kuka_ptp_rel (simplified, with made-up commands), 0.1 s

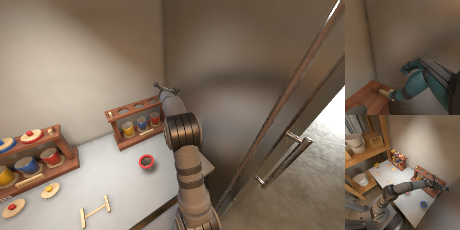R joints 13 27 -9 82 118 -23 -52, 635 -270 297, 72 -7 -69, 6 -98 17, 57, tips 13 5 105, 20 74 106, 6 74 105. Torso joints 586. Base. Camera 12 112 710, 66 -42 -62, -54 -84 0

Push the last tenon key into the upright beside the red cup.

PTP_REL {A1 -0.67, A2 -0.99, A3 -1.62, A4 1.98, A5 -4.38, A6 2.51, A7 1.02}
GRIP(80.6)
SET_thumb({thumb_x 0.0, thumb_y -3.4, thumb_z -0.9})
SET_middle({middle_x 0.0, middle_y 3.2, middle_z 0.1})
